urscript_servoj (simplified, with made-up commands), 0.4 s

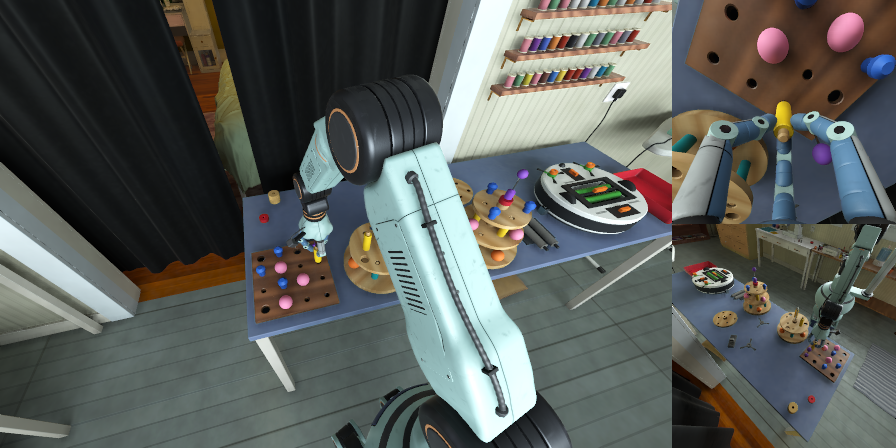R joints 4 35 100 1 37 5, 496 -34 86, 0 0 -100, 98 -17 0, 16, tips 0 -17 146, 15 8 146, -12 7 146. Torso joints 277. Base. Camera 41 170 745, 58 -34 -74, -51 -86 0
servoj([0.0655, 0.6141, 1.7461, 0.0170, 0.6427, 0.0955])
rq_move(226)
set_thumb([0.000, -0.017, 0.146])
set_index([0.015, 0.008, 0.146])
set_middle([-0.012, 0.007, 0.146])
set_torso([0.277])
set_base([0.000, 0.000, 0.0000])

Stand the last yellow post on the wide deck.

servoj([0.1010, 0.4903, 1.7479, 0.0220, 0.7654, 0.0581])
rq_move(253)
set_thumb([0.000, -0.006, 0.140])
set_index([0.000, -0.001, 0.137])
set_middle([0.004, -0.001, 0.137])
